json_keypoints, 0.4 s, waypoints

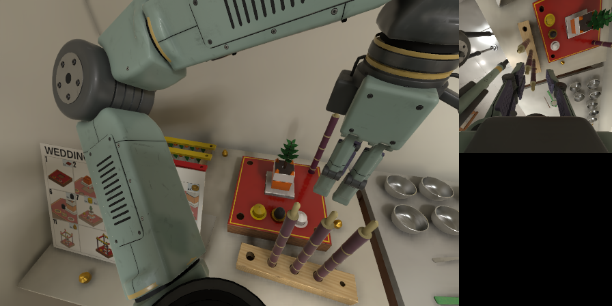R 372 -213 1126, 1 -1 -100, 70 -71 1, 40. Base. Head -14 44. Camera 235 -20 1346, 69 -18 -70, -25 -97 0
{"arm": {"points": [371.2, -212.2, 1246.0, 351.3, -191.5, 1125.7, 393.4, -234.2, 1126.4]}, "base": [0.0, 0.0, 0.000], "head": [-0.249, 0.772]}

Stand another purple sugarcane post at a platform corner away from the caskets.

{"arm": {"points": [361.0, -174.6, 1223.5, 340.3, -153.3, 1103.5, 382.7, -195.7, 1103.6]}, "base": [0.1, -0.1, 0.000]}
